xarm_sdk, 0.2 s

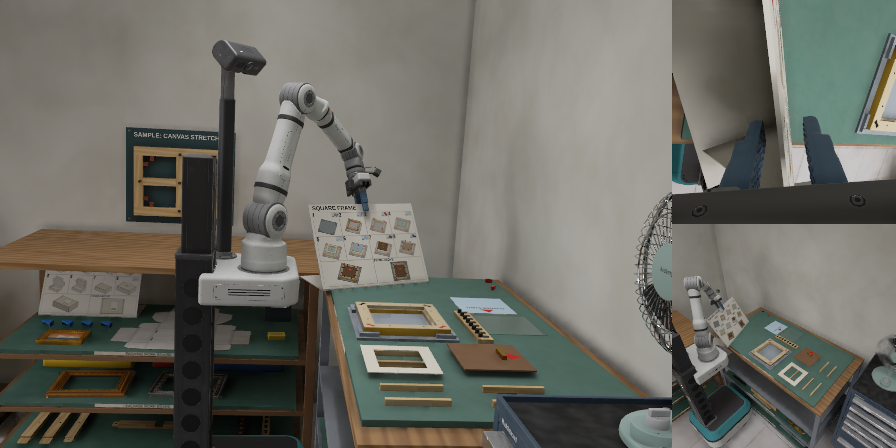R 405 238 261, 17 -47 -87, 30 -81 50, 29. Base. Camera 60 -1975 567, 11 98 -16, 99 -10 5
arm.set_servo_cartesian([405.2, 237.6, 261.1, 150.1, 0.4, 20.4])
arm.set_gripper_position(221)
base.move(0.0, 0.0, 0.0)

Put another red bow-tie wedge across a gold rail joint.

arm.set_servo_cartesian([405.4, 237.7, 261.5, 150.1, 0.3, 20.4])
arm.set_gripper_position(307)
